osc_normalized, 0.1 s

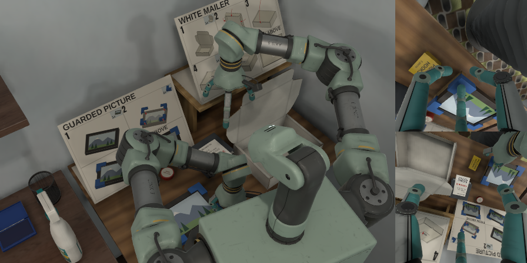R 527 -144 1196, 0 0 -100, 0 100 0, 142, tips 0 -82 147, 71 41 147, -71 41 147. L 337 -69 915, 2 2 -100, -100 8 -2, 37, tips 0 27 146, 24 -14 147, -22 -12 142. Base. Camera -243 284 2056, 61 -26 -75, -40 -92 0

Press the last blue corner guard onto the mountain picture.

[0.000, 0.000, 0.000, 0.000, 0.000, 0.000, -1.00, 0.000, 0.000, 0.000, 0.000, 0.000, 0.000, 0.000, 0.000, 0.000, 0.000, 0.000, 0.000, 0.000, 0.000, 0.000, 0.41, 0.000, 0.000, 0.000, 0.000, 0.000, 0.000, -0.006, -0.002, 0.004, 0.000, 0.000, 0.000]
